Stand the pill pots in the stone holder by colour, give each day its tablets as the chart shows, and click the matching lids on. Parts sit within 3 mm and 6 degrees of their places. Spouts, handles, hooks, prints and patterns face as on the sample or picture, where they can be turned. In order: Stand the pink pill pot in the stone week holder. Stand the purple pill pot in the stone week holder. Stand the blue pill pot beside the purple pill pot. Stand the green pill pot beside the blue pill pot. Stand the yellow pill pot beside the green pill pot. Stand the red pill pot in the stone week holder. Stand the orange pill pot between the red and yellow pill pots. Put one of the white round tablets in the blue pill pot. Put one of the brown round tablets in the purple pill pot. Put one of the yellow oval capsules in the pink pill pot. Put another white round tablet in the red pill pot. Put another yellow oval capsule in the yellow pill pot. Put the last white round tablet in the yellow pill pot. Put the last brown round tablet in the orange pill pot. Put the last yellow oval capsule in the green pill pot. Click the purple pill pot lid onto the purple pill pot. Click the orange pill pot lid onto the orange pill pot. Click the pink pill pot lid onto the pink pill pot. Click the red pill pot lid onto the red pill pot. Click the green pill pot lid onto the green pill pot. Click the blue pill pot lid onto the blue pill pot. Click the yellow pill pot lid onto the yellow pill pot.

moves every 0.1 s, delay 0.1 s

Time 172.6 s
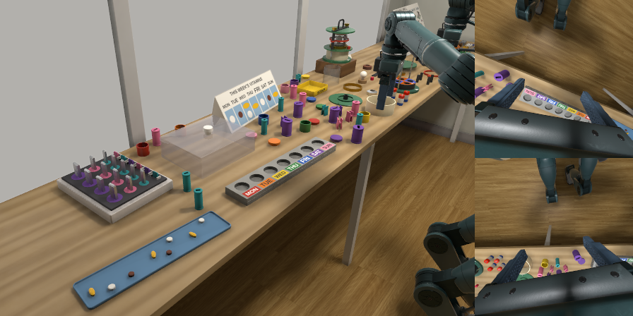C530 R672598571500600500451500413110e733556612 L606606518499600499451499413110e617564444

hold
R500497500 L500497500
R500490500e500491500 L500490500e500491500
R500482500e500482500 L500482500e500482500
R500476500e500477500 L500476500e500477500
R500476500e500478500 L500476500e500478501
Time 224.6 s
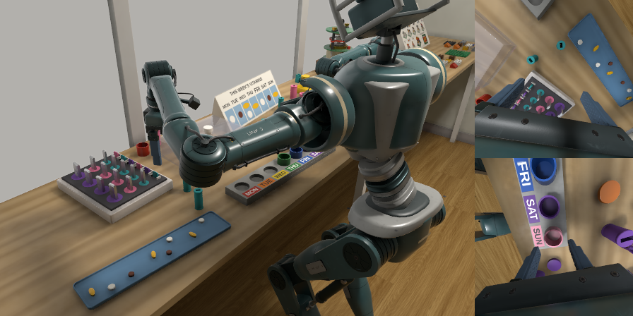C530 R576651568500600500421501561054e632592613 L451629481500600500480500402110e483597416

R539500540501498500500
R540500540500498499500
R540500540500498499500
R539500540500498500500
R539500539500498500500
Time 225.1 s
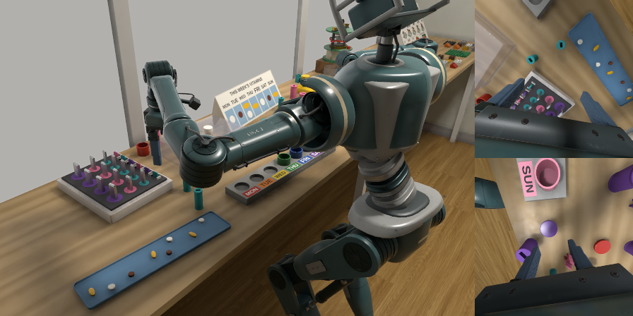C530 R596651589500600500419500558054e667594605 L451629481500600500480500402110e483597416

R539500540500498499500
R539500539501497499500
R539500539
R539501539500498500500
R539502539500498500500
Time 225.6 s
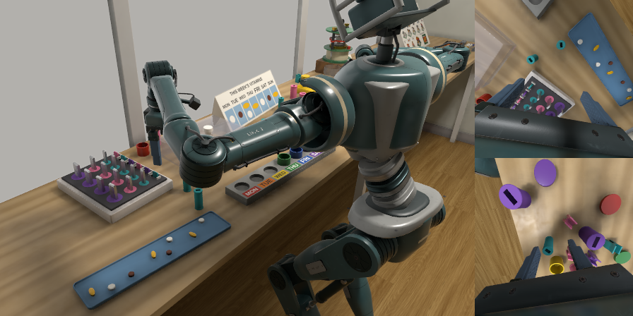C530 R617651611500600500417500555054e688594591 L451629481500600500480500402110e483597416

R536504537500498500500
R527505528500498500500
R517506517
R509505509
R504503504
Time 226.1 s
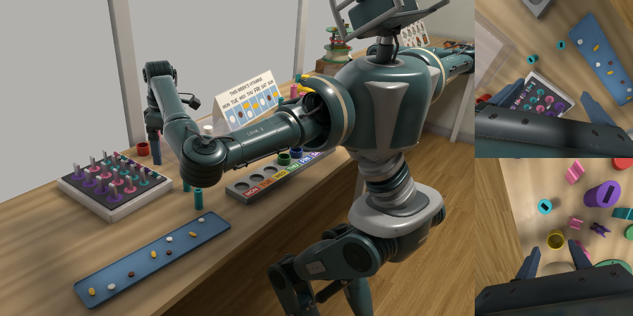C530 R631653626499600499415500553054e694594584 L451629481500600500480500402110e483597416

R501501502
hold
R500500500
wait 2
R499509500
R497519501
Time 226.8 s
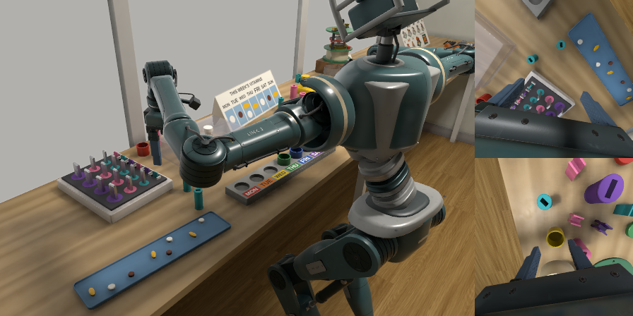C530 R632654627499600500415500553054e694594584 L451629481500600500480500402110e483597416

R497525502500500499500
R499525502
R500519500
R500512500
R500506500
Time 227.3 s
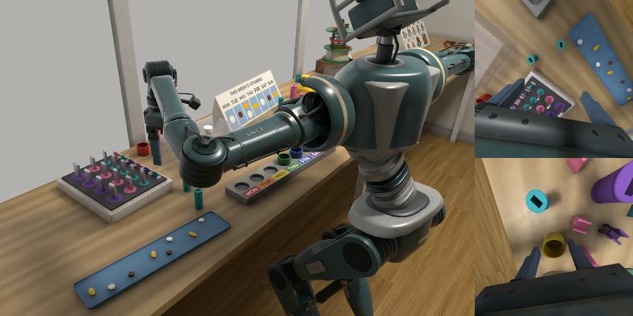C530 R631665627500600500415501553054e692595586 L451629481500600500480500402110e483597416

R500502500
hold
hold
R500500500500500500477
hold
hold
